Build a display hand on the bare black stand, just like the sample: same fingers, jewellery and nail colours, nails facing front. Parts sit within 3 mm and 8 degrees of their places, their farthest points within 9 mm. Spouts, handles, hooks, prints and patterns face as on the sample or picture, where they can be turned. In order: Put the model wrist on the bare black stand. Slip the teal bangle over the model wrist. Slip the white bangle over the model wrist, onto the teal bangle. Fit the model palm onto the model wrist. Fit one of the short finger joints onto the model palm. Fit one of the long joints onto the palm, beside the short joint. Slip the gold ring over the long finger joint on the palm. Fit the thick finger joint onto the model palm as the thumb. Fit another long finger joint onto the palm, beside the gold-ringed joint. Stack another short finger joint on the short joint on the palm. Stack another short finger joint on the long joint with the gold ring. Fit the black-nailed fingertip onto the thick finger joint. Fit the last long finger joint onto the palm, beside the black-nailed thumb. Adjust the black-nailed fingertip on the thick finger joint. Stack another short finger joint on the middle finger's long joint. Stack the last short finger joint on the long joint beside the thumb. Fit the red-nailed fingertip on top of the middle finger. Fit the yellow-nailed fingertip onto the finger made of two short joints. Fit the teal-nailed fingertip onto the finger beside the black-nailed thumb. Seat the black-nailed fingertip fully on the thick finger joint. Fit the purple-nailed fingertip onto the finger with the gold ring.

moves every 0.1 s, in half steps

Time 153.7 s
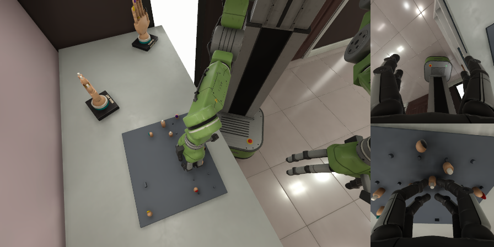C562 R504652294484598493542500409012t518487647i518515647m482511646r482489646e538590372 L594618275500600500403500525126t518574647i518426647m482426647r482574647e626572343

R502496501t500513495i500483493m500487493r500513493
R502482501t500513495i500483493
R498462503500498500500i500482493m500491496r500509496
R482444515501486498500
R460436528503474499500
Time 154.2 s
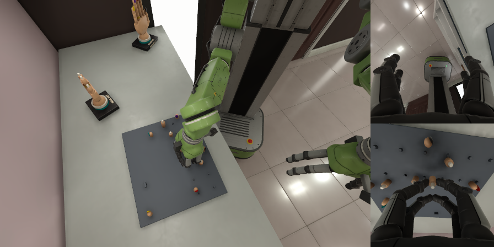C562 R501643296485599492548500412010t518488647i518514647m482506643r482495643e537590373 L594618274500600500403500525126t518574647i518426647m482426647r482574647e626572343

R443438538504466498500
R432444544504462498500
R427452548504462498500
R427454548503462499500
R427456548503462499500
